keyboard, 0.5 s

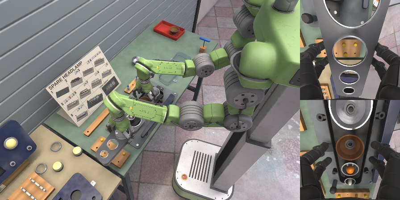R -27 996 787, 0 100 1, 84 0 -54, 86, tips 19 -51 146, 18 51 147, -18 51 147, -18 -51 146. L -133 936 518, 0 100 0, 83 0 -55, 91, tips 18 54 147, 18 -53 147, -18 -51 147, -18 52 146. Base. Camera 1094, 0 79 61, 100 0 0

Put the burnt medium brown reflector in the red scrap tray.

R> a1 f27 L> d1 x15
